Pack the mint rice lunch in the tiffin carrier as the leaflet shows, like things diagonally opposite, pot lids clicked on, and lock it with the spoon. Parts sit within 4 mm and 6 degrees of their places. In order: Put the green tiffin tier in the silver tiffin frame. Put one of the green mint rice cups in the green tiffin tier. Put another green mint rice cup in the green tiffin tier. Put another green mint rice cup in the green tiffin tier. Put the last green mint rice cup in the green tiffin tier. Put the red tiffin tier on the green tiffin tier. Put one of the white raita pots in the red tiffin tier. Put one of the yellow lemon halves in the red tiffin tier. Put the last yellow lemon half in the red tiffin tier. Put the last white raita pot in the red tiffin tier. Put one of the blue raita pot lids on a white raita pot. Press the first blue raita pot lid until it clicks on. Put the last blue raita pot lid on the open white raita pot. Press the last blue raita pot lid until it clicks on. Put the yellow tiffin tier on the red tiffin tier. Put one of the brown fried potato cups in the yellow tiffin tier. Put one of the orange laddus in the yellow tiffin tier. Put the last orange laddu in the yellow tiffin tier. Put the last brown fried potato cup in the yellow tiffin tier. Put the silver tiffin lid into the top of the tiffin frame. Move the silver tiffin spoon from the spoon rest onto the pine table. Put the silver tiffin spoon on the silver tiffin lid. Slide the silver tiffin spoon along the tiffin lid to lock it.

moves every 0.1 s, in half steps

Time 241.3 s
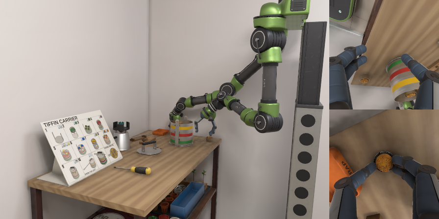C510 R522629770506599509576501435027t500478646i512523647m488521647e605545717 L560603668485597521402483504066t500542646i512459647m488460647e622570579

Rt500503498i500498499m500498499
R504500499t500504497i500497498m500498498
Rt500507498i500495498m500496499
Rt500506499
Rt500505499
Ri500494498
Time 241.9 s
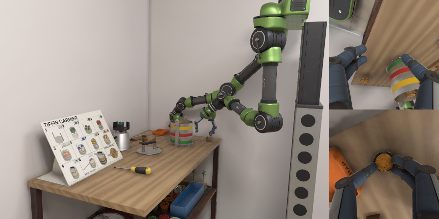C510 R522629770506599509576501435025t500479645i512523647m488520646e605545717 L560603668484597521402483504066t500542646i512459647m488460647e621570579

hold
hold
R502480498
R501456496
R498422488498504500500
R497396478498510500500
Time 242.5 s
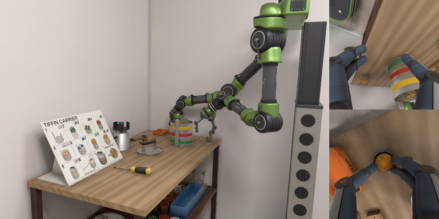C510 R522624769506599509576501435025t500479645i512523647m488520646e607547715 L560604668485597521402483504066t500542646i512459647m488460647e621570579

R494380458498516500500
R494374442500522500500
R493376424500528498500
R496380414500530498500
R502388401500534500500
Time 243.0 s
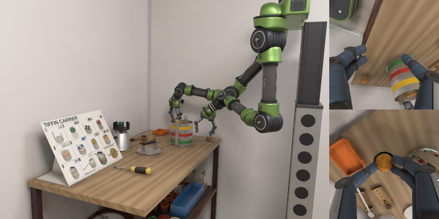C510 R520600758507599507565501424025t500479645i512523647m488520646e608550709 L560603668485597521402483504066t500542646i512459647m488460647e621570579

R513398393500536500500
R530416385500538500500
R548434380500538500500
R568460385500536498500
R582482395500534498500
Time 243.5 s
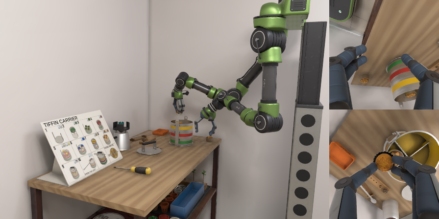C510 R526583735508600505544501410025t500479645i512523647m488520646e610554699 L560603668485597521402483504066t500542646i512459647m488460647e621570579

R581498420500528498500
R569508444500522498500
R546508469
hold
R509502495500502498500
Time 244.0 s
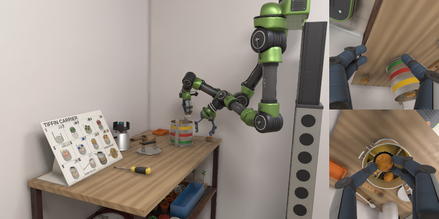C510 R539584723509599504531501405025t500479645i512523647m488520646e619559694 L560603668485597521402483504066t500542646i512459647m488460647e621570579

hold
hold
R502498500
hold
hold
R502500502
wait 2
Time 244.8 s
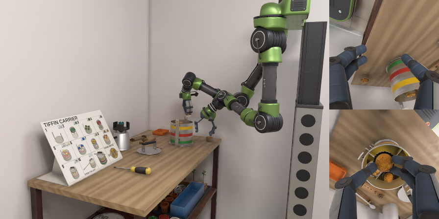C510 R539584723510599504531501405025t500479645i512523647m488520646e619559694 L560603668485597521402483504066t500542646i512459647m488460647e621570579

hold
R502512498500502500500
R499528496
R499542496
R499546496t500504499i500493498
